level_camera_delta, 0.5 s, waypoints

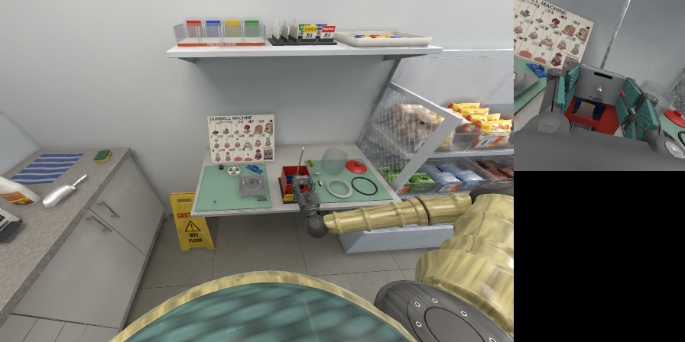R 217 619 559, -6 1 100, 100 -6 6, 65. Base. Head -14 44. Camera 762, 0 69 72, 100 0 0

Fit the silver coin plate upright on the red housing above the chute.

R500506499498500507489 B500500500
